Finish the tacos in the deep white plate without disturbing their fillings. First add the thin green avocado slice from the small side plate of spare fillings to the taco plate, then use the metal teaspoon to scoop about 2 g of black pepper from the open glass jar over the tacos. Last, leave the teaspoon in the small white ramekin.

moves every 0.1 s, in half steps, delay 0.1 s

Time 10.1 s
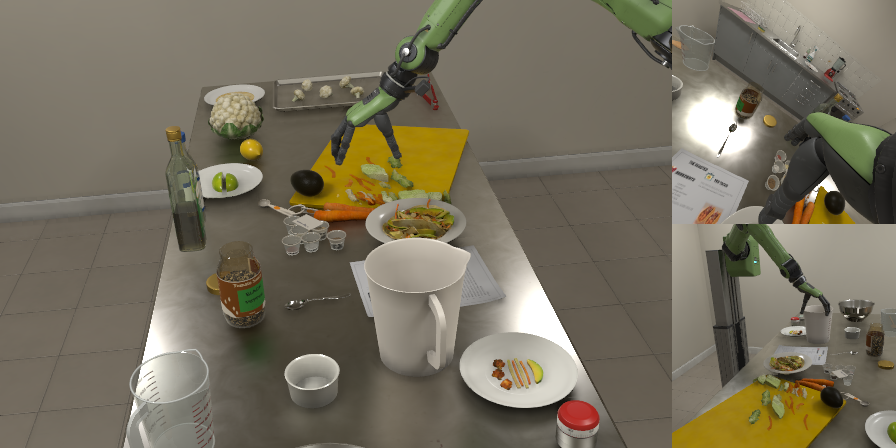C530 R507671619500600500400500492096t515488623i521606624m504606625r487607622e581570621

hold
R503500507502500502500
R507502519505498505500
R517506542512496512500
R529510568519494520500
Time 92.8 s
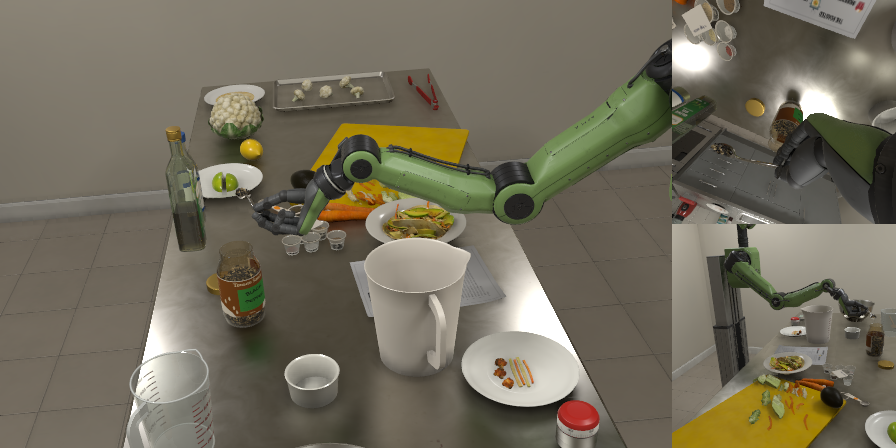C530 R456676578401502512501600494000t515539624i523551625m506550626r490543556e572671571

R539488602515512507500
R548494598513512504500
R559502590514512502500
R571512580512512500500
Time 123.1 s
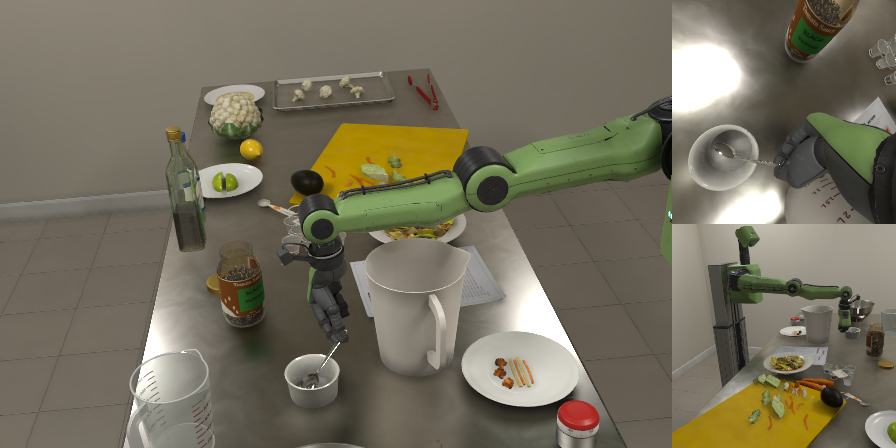C530 R490717533536577447467564570000t517540624i523552625m507550625r490543556e555654553

hold
hold
hold
hold
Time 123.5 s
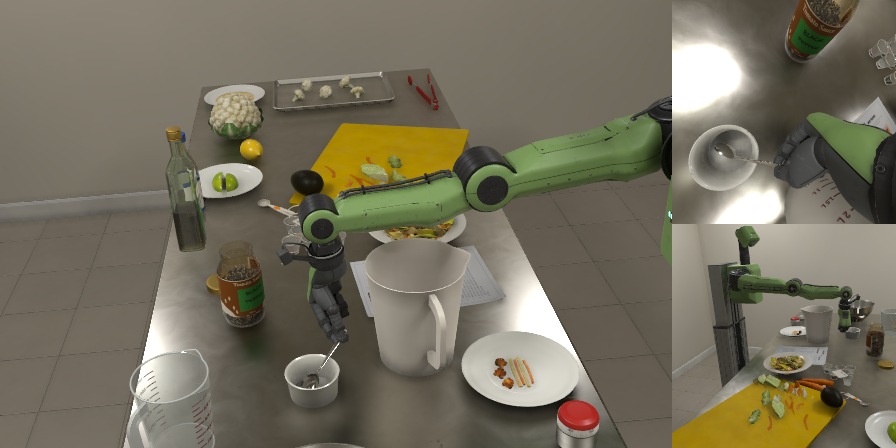C530 R490717533535577447467563570000t517540624i523552625m507550625r490543556e555654553

hold
Rt497515494m499492496
hold
hold
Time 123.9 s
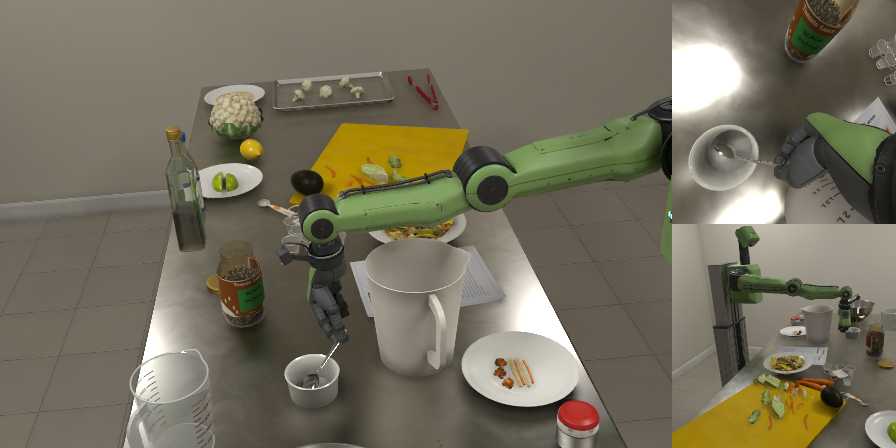C530 R490717533535577447467563570000t516540623i523552625m507550625r490543556e555654553

hold
hold
Rt498510496i499496498m499495497
Rt499502499i500499499m500499499
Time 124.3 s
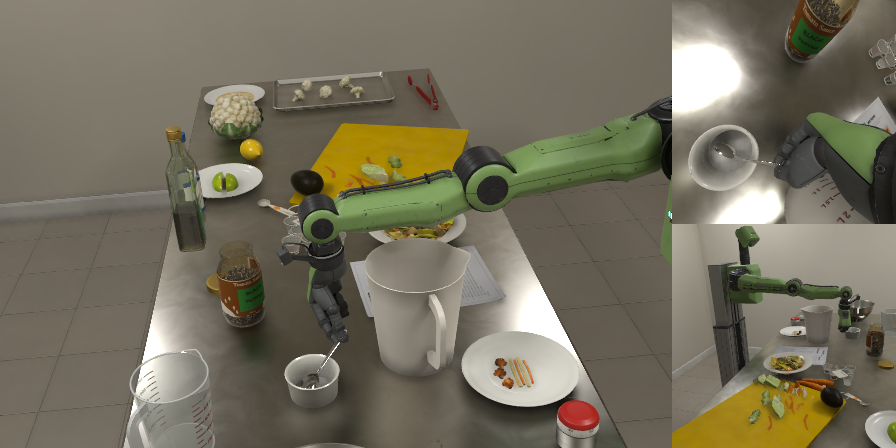C530 R490717533535577447467564570000t516540623i523552625m507550625r490543556e555654553

Rt500499500i500501500m500501500
Rt500498500i500502500m500502500
Rt500497500i500503500m500503500
Rt500495500i500506500m500507500r500500501
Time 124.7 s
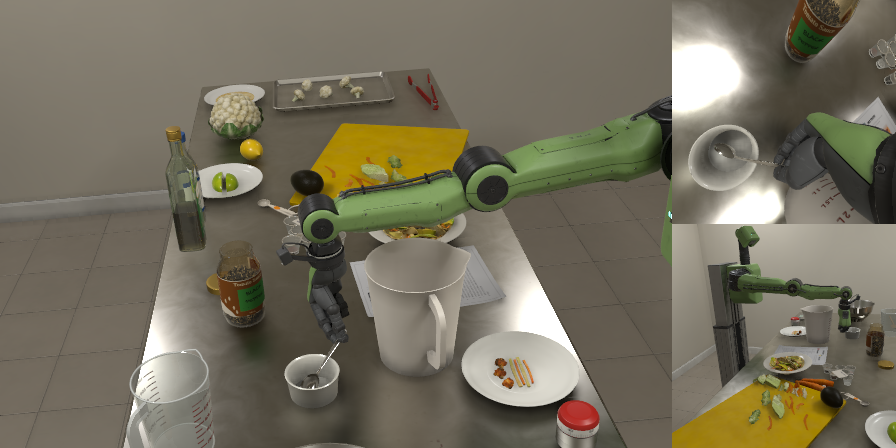C530 R490717533536577447467564570001t517538624i523555625m507552625r490543556e555654553

Rt499486500i500513500m500516500r500498505
Rt499489501r500499505
Rt499493500r500499505
Rt499499500r500499505
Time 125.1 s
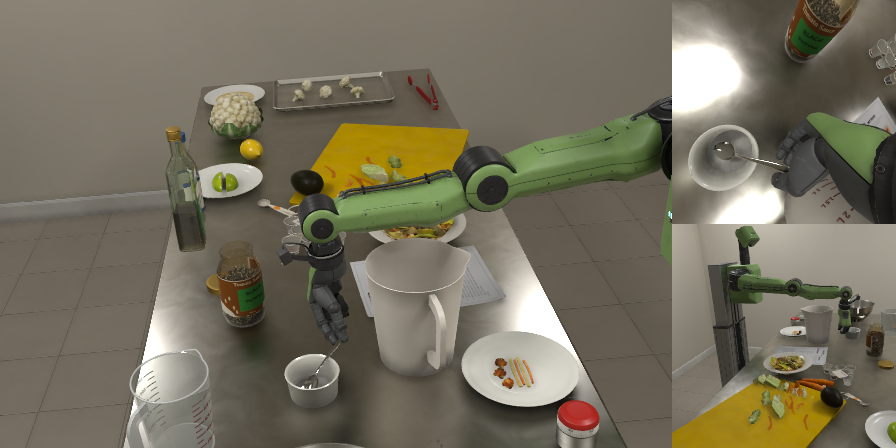C530 R490717533536577447467564570026t516526624i523567625m507567625r490542560e555654553

Rr500499505
Rr500499503
hold
hold
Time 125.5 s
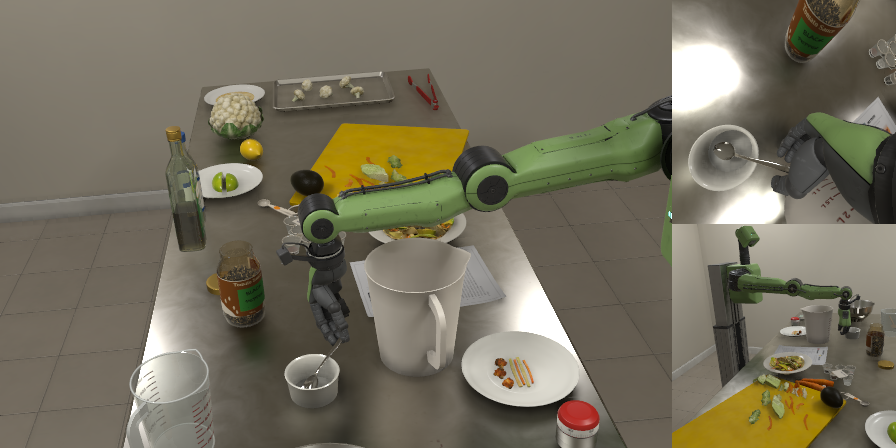C530 R490717533535577447467563570027t515526624i523568625m507568625r490540566e555654553

hold
hold
hold
R500496500
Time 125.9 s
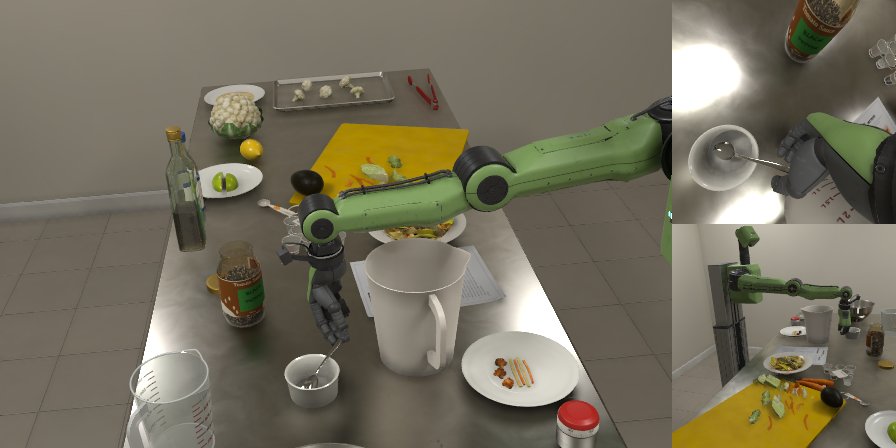C530 R490717533535577447467563570027t515526624i523568625m507568625r490540566e555654553

R497492504
R494484509500500502500
R489472516
R483456525501502504500
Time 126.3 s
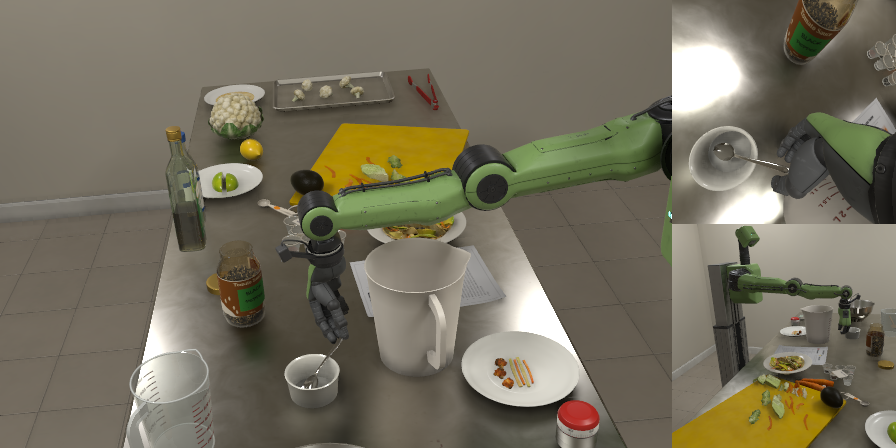C530 R490715533535577447467563570027t515526624i523568625m507568625r490540566e555654554

R480440533501502506500e497474518
R481424537501500506500e498474520
R484414542501500506500
R492412545
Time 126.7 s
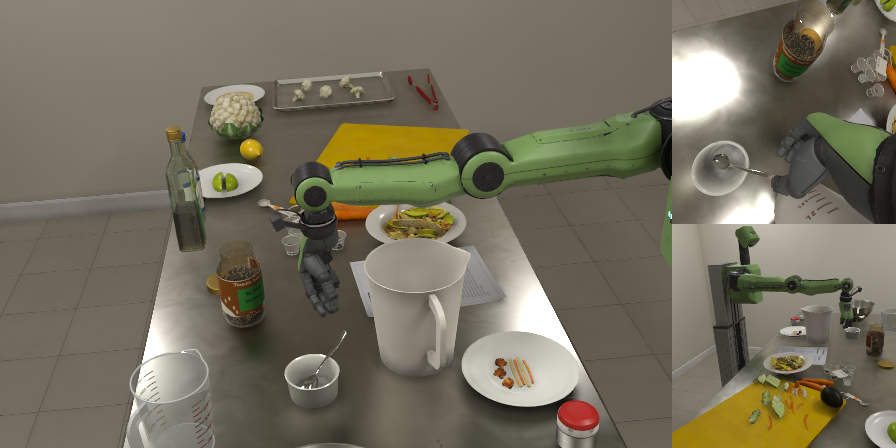C530 R485701541531579447464561570027t515526624i523568625m507568625r490540566e553647558

R498416544
R503424541
R504438535
R502458525
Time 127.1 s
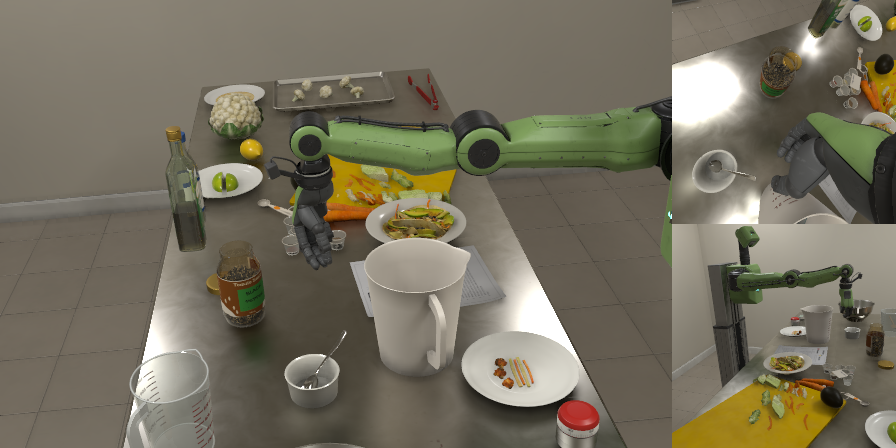C530 R485685550530579447464561571027t515526624i523568625m507568625r490540566e553640562

R502474513
R501488506
hold
hold
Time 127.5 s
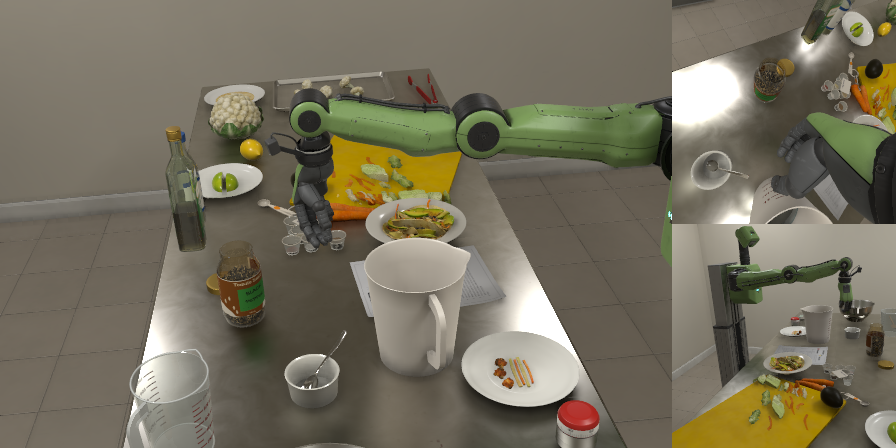C530 R485679553530579447464561570027t515526624i523568625m507568625r490540566e554635564

hold
hold
hold
hold
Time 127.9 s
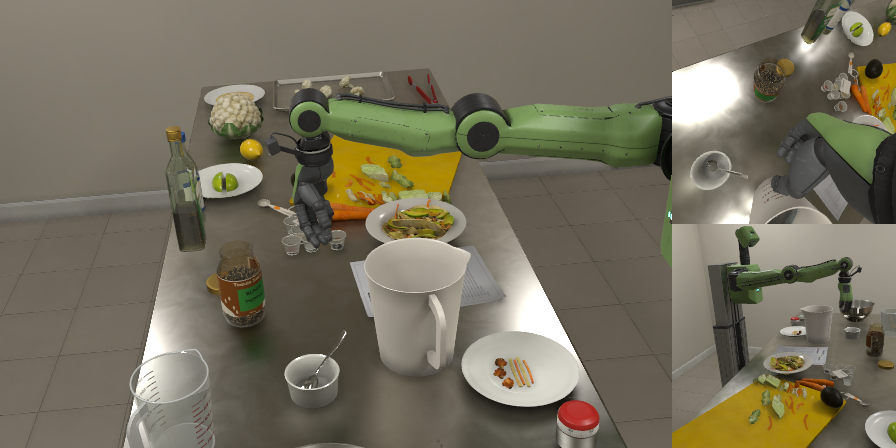C530 R485679554530579447464561570027t515526624i523568625m507568625r490540566e554635564

hold
hold
hold
hold
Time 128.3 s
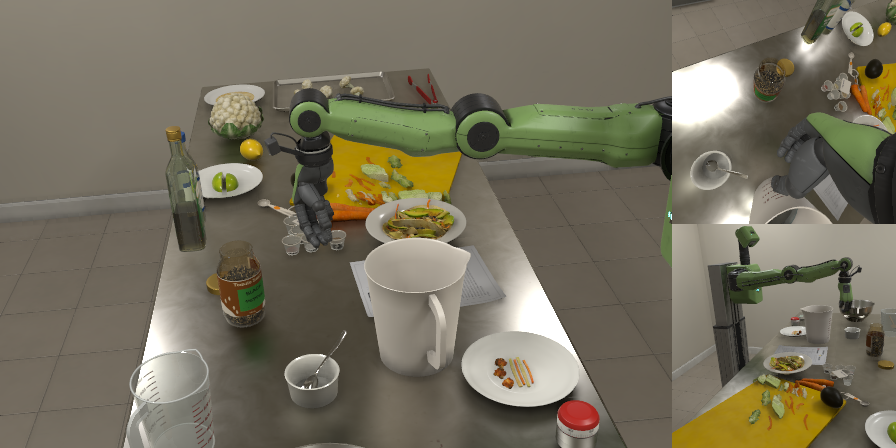C530 R485679553530579447464561570027t515526624i523568625m507568625r490540566e554635564

hold
hold
hold
hold
hold
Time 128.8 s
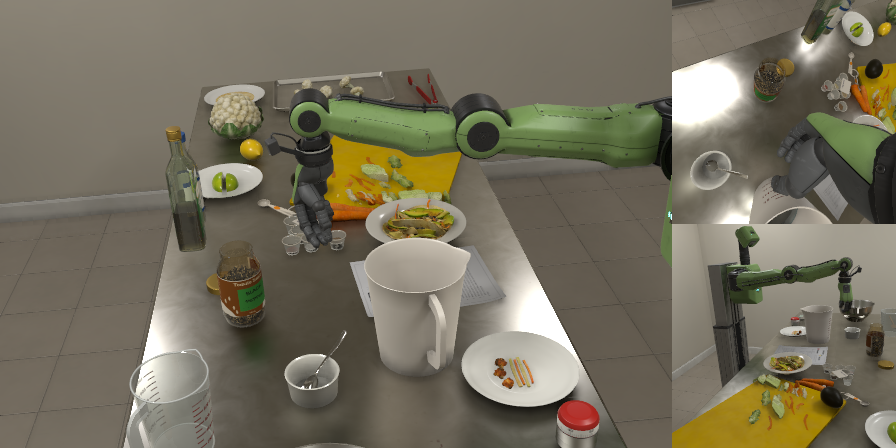C530 R485679553530579447464561570027t515526624i523568625m507568625r490540566e553635564

hold
hold
hold
hold
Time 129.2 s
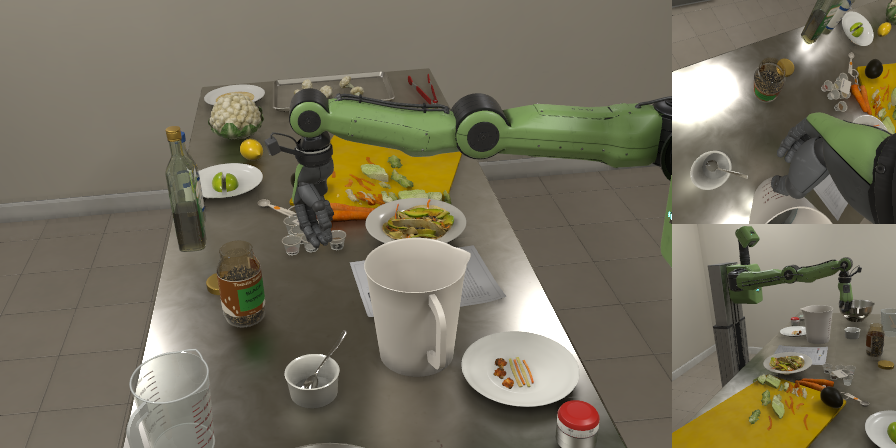C530 R485679553530579447464561570027t515526624i523568625m507568625r490540566e554635564

hold
hold
hold
hold
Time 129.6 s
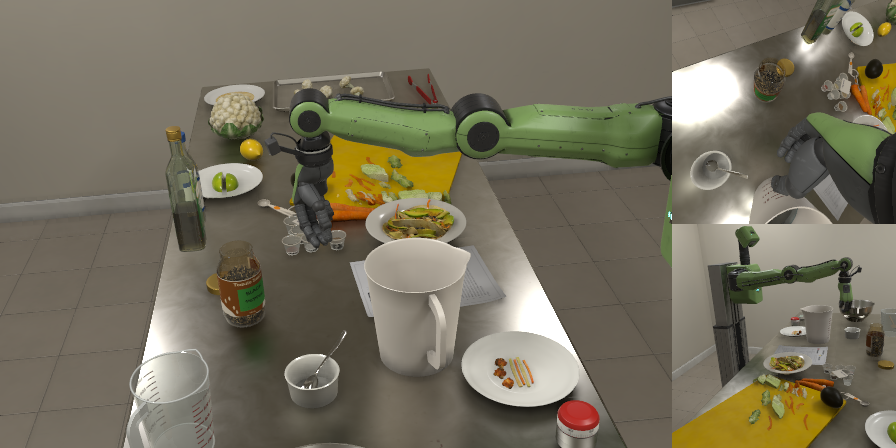C530 R485679553530579447464561570027t515526624i523568625m507568625r490540566e554635564

hold
hold
hold
hold
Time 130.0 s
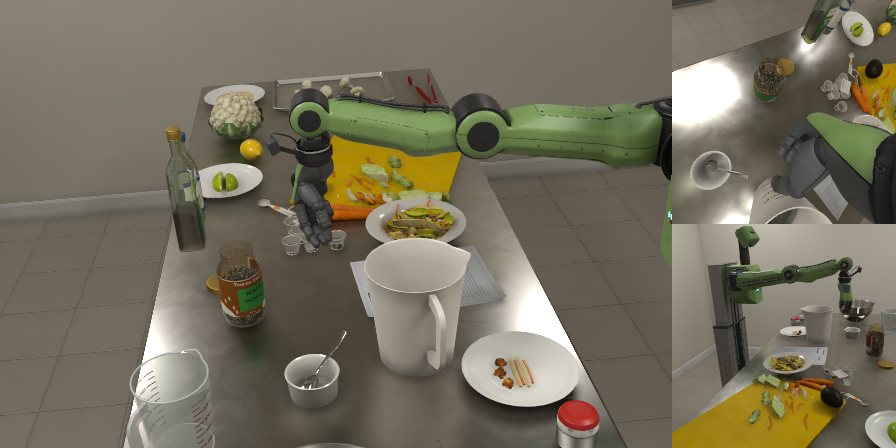C530 R485679553530579447464561570027t515526624i523568625m507568625r490540566e554635564

hold
hold
hold
hold
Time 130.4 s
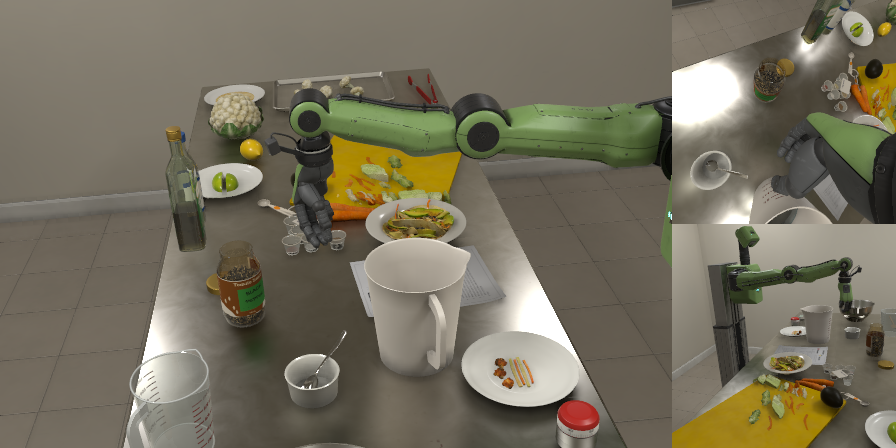C530 R485679553530579447464561570027t515526624i523568625m507568625r490540566e554635564

hold
hold
hold
hold
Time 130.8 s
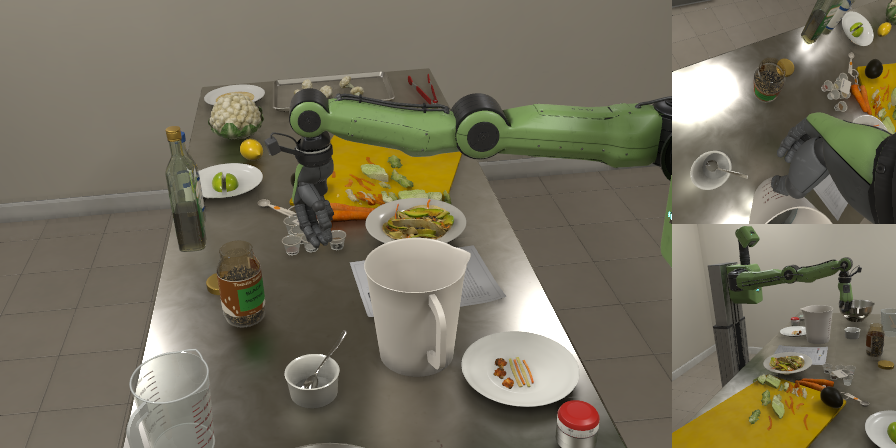C530 R485679553530579447464561570027t515526624i523568625m507568625r490540566e554635564

hold
hold
hold
hold
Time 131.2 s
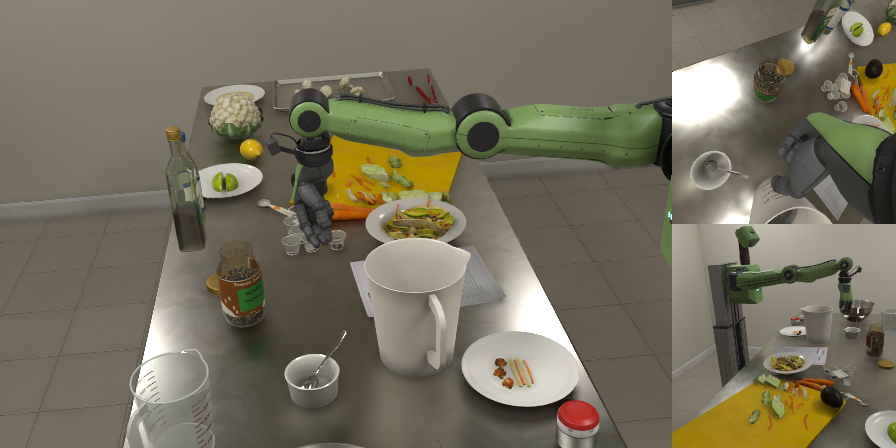C530 R485679553530579447464561570027t515526624i523568625m507568625r490540566e554635564

hold
hold
hold
hold
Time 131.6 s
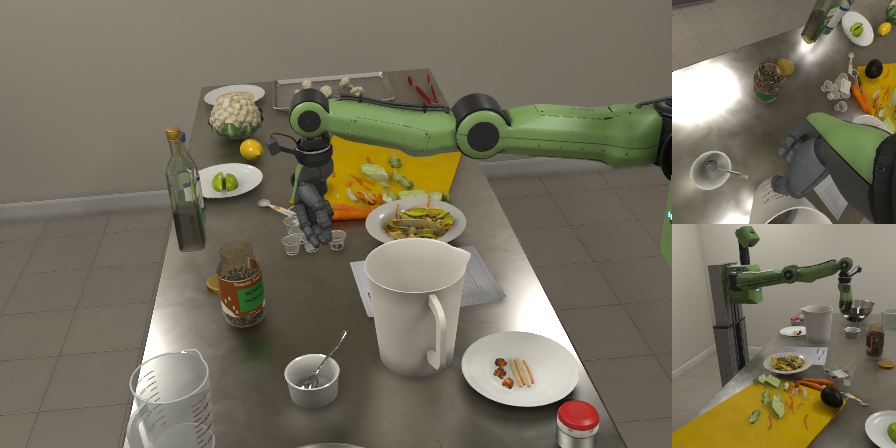C530 R485679553530579447464561570027t515526624i523568625m507568625r490540566e554635564

hold
hold
hold
hold
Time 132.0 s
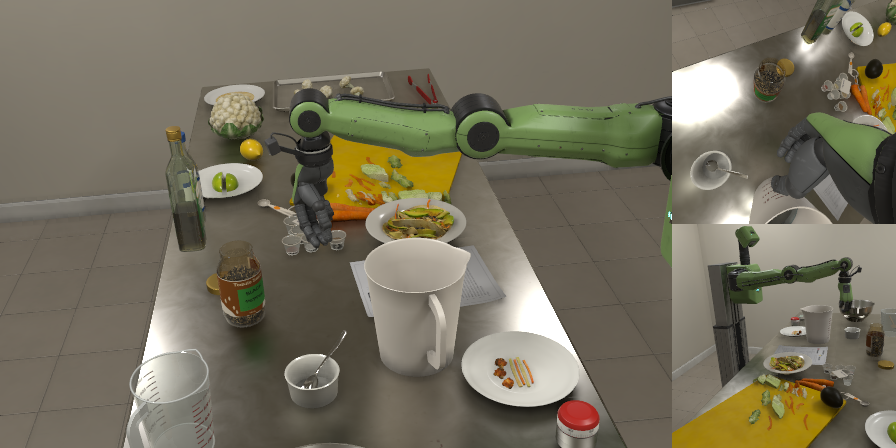C530 R485679553530579447464561570027t515526624i523568625m507568625r490540566e554635564

hold
hold
hold
hold
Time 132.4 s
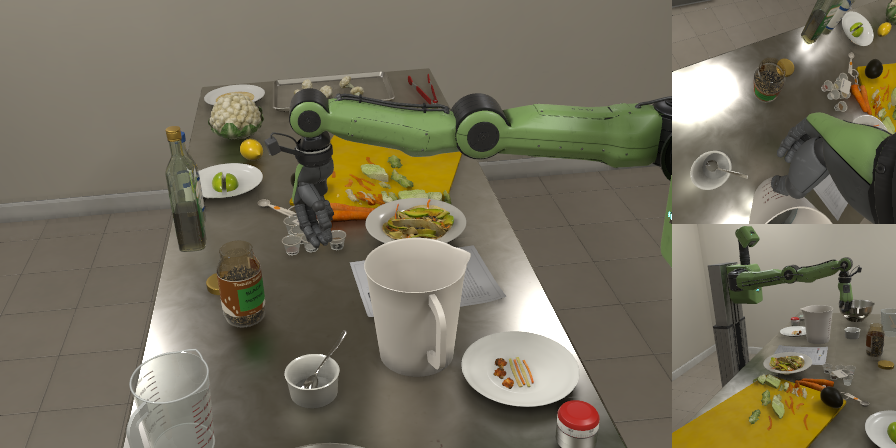C530 R485679553530579447464561570027t515526624i523568625m507568625r490540566e554635564

hold
hold
hold
hold
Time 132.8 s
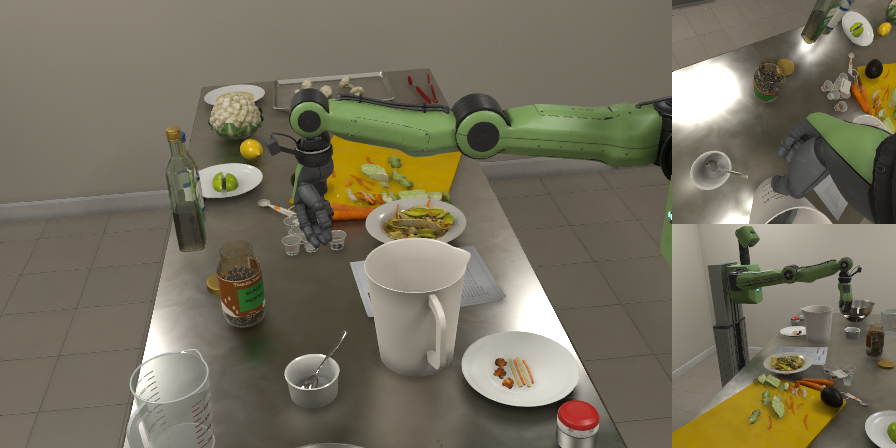C530 R485679553530579447464561570027t515526624i523568625m507568625r490540566e554635564

hold
hold
hold
hold
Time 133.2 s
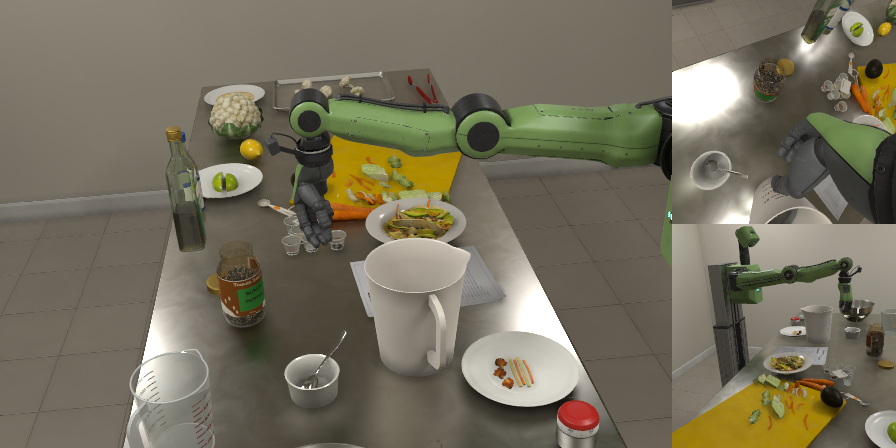C530 R485679553530579447464561570027t515526624i523568625m507568625r490540566e554635564

hold
hold
hold
hold
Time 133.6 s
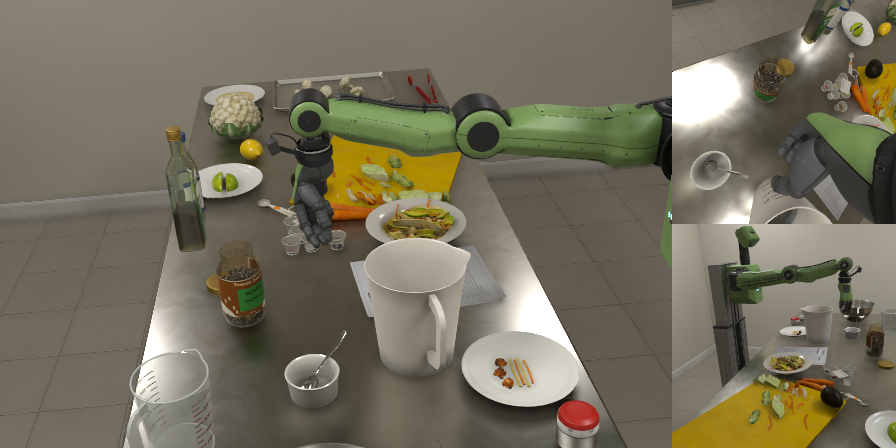C530 R485679553530579447464561570027t515526624i523568625m507568625r490540566e554635564

hold
hold
hold
hold
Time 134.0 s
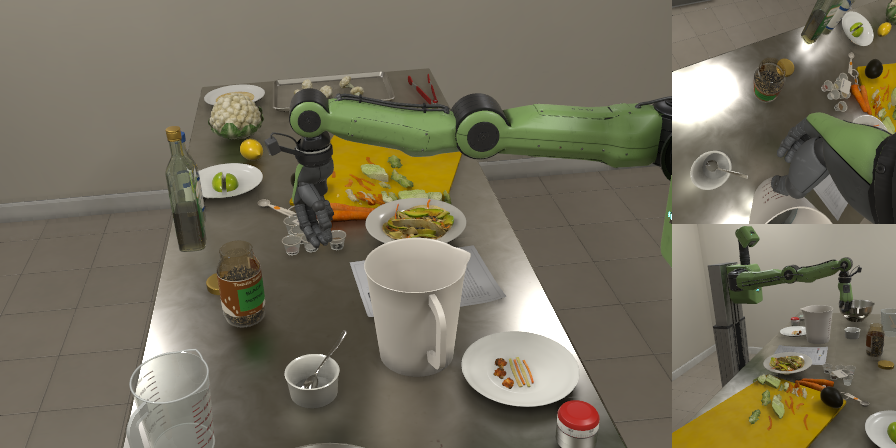C530 R485679553530579447464561570027t515526624i523568625m507568625r490540566e554635564

hold
hold
hold
hold
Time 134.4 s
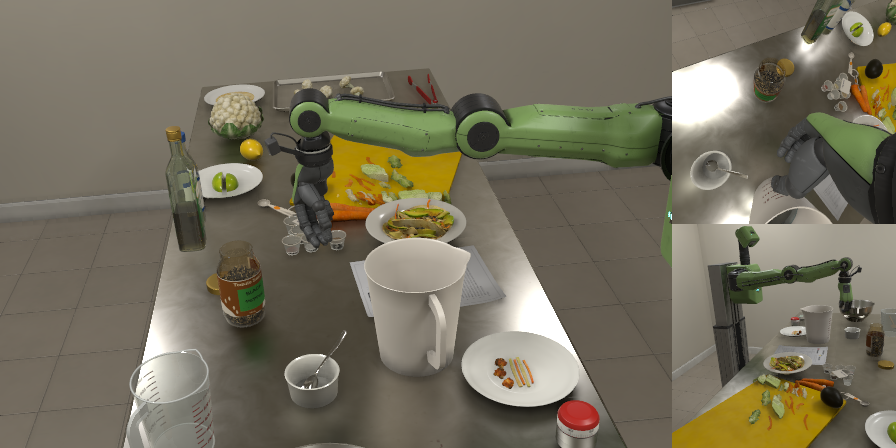C530 R485679553530579447464561570027t515526624i523568625m507568625r490540566e554635564

hold
hold
hold
hold
